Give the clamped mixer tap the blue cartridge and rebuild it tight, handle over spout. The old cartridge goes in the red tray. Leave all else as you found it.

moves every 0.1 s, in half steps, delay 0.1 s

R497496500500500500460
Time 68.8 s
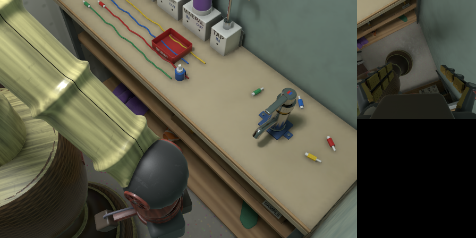C558 R493668292500600500535500406132e419537333

R505498512500498500460
R519500531500494500460
R537502556500488500500
R553504577500484500460
R564506589501482498460
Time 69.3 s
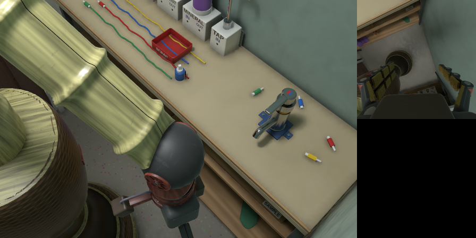C558 R499669300499600500540500409120e422538335

R569506596501482498460
R569506598501484498460
R571506600503486497464
R571506600503486497500
R571506600501488498500
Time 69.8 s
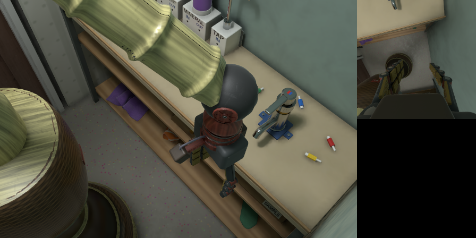C558 R519672326499600500554500416074e434541341

R571506600501490498500
R571506600503490497500
R571506600503490497500
R571506600503492497500
R571506600503494497500
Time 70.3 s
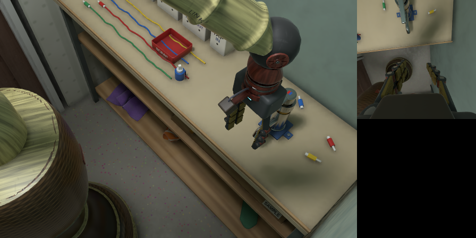C558 R540675353499600500562500421061e449549351

R571506600501494498500
R572506598501494498500
R572508598503494497500
R568510594503496497500
R563512588500496497500
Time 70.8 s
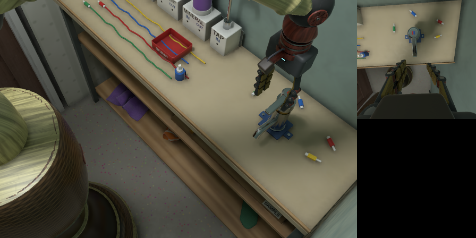C558 R561678380499600500566500425061e465561363

R553512572
R538512552503498497500
R520504526503498497500
R505498507
hold
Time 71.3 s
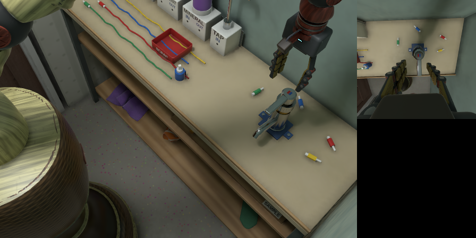C558 R572682395500600499568500426061e475573371

hold
hold
hold
hold
hold
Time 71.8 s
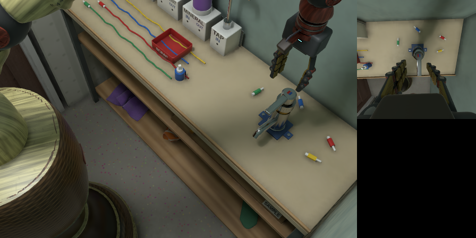C558 R572681395500600500568500427061e475573371

R497494497
R497494497
R497494497
R497496497
hold
R500500500
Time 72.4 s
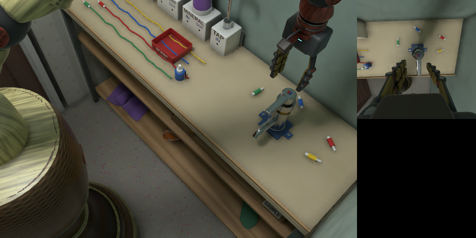C558 R572681395500600500568500426061e475573371

R510514503
R522530505
R523546506
R519556505500502500500
R506558502
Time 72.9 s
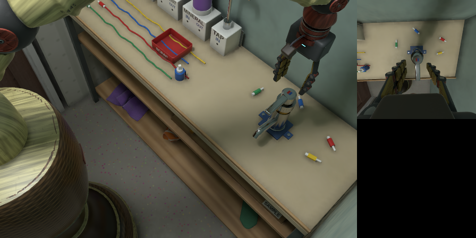C558 R576688396500600500568500426061e479579372

R498554499501500498460
R497540497501500498460
R497528497501500498460
R498514499
hold
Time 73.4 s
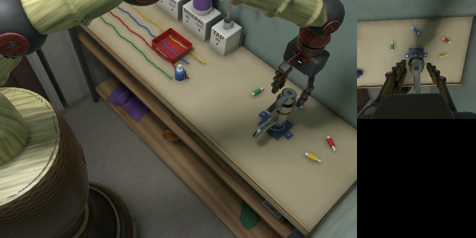C558 R577701396500600500567500426061e483587373

R497496500500500500460
R497494500500500500460
R497496500500500500460
hold
hold
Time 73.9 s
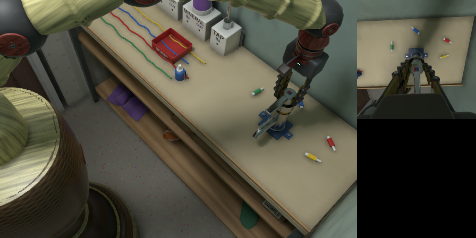C558 R577702396500600500567500426040e483587373

hold
R498482499
R498468499
R496452499
R490456502
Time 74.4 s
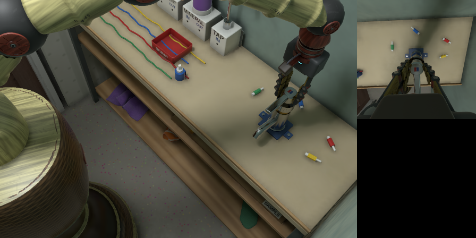C558 R577699396500600500567500426040e483585373

R471468520
R450482539500498500500
R430500554499496502500
R420512563499494502500
R417522564500494500500
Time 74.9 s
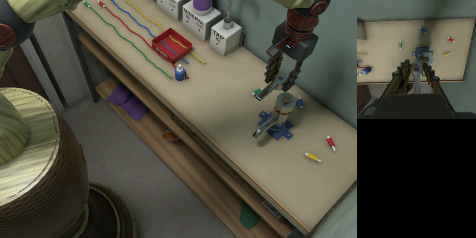C558 R567694404500600500568500427040e476577376

R418524562502496501500
R423536556502496501500
R434552549
R451574538
R468590523502502501500
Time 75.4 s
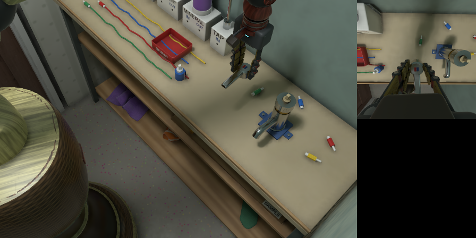C558 R546704421501600499571499430040e467573386

R482600509502506501500
R494598501503508500500
R500586497501506498500
R500572497501504498500
R500550497
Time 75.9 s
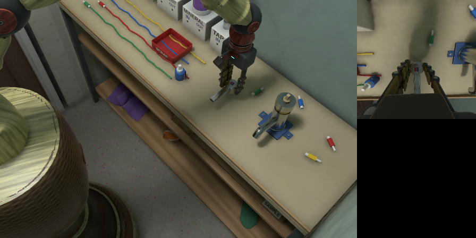C558 R542730424499600500568500427040e473587391

R500530497
R498512496
hold
hold
R498498499500500500513
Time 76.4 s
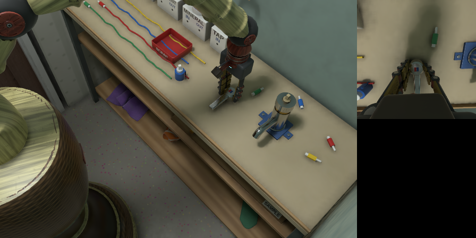C558 R542739424500600500567500426040e476592392

hold
hold
hold
hold
R500498497
hold
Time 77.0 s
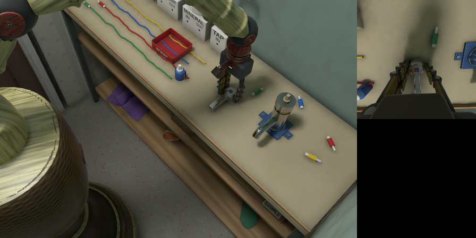C558 R542739425500600500567500426051e476593392

hold
hold
hold
R497472497500504500500
R497446497500512500517
R498416499500538500500
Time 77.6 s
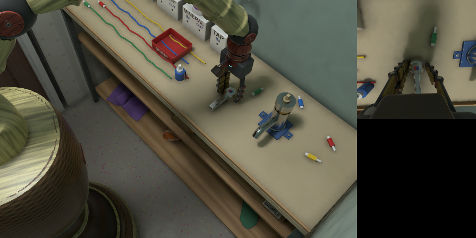C558 R542735424500600500565500424053e475591392

R497402497500568500500
R500396497500584500500
R500400497502590501500
R503406497500592503500
R505412494500592503500
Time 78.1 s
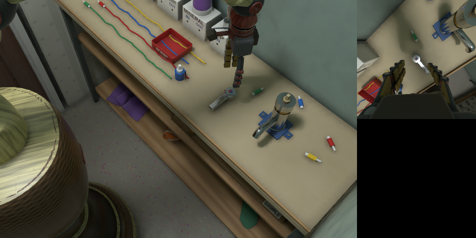C558 R542710424501600500502500400070e467576388

R516422484500592500500
R526434475500592500500
R539454465502592501500
R551472457502592501500
R554490453500590503500
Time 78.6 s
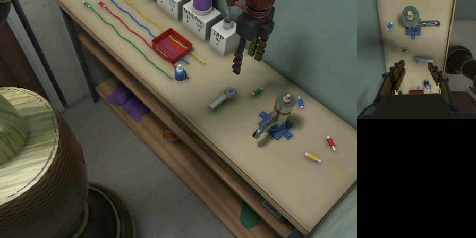C558 R549693418500600500424500435070e465569383

R556496453500590500500
R555498452498592499500
R555496452500592500500
R559496450501590498500
R557502449500590497500
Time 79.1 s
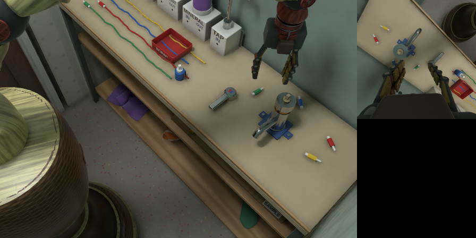C558 R565693406499600500401499517070e474575378

R555516452498590499500
R547534461501588498500
R526554478501576498500
R506562492500560497460
R496552499498534499460
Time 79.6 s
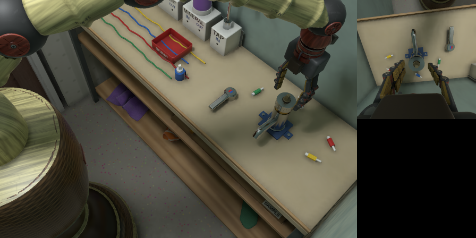C558 R577703396499600500443499582070e483587373

R494534501498514499460
R497516500
hold
R498496499501500498460
R497496497501500498460
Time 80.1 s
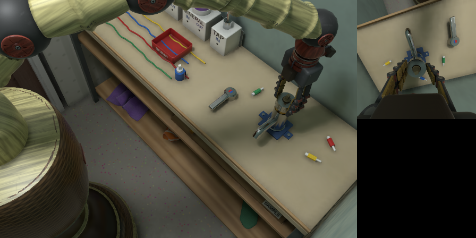C558 R577710396500600500452500588054e485592374

R497496497500500500490
R498496499500500500490
R498496499500500500490
hold
hold
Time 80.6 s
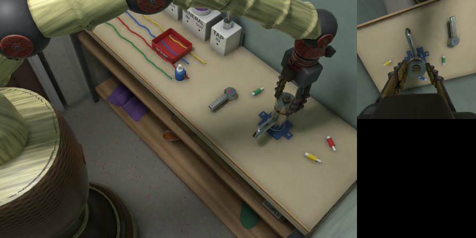C558 R577710396500600500452500588053e485591374

R498496499500454500500
R497496500500408500500
R497496500500394500500
R497496500500394500500
R498496499500392500500
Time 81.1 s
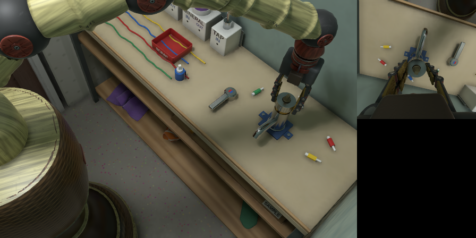C558 R577710396500600500409500541053e485591374

R498496499498392499500
R497496500498392499500
R497496500498392499500
R497496500500394500500
R497496500500394500500
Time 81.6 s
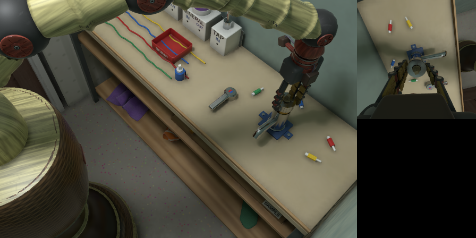C558 R577710396500600500418500443053e485591374

R497496500500392500500
R497496500500392500500
R497496500498392499500
R497496500498392499500
R497496500498394499500
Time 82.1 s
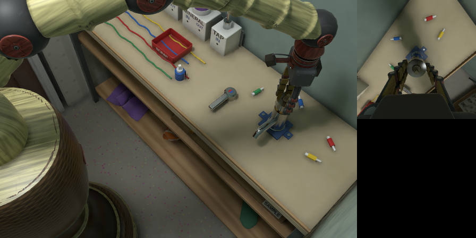C558 R577710396500600500506500400053e485591374

R497496500498394499500
R497496500498392499500
R496496499498392499500
R496496499498392499500
R496496499498392499500
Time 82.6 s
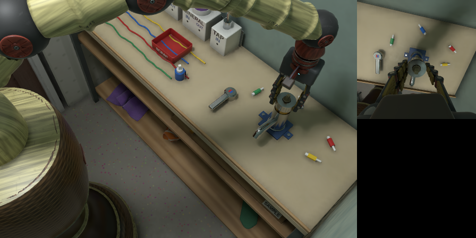C558 R577710396500600501588501453053e485591373

R497496500498392499500
R497496500498394499500
R497496500498394499500
R497496500500392497500
R496496499500392497500
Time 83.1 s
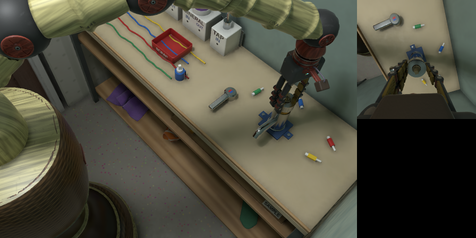C558 R577710396499600500586501550053e485592374

R496496499500392497500
R496496499501392498500
R497496500500400500510
R497496497500434500500
R497496497500472500500
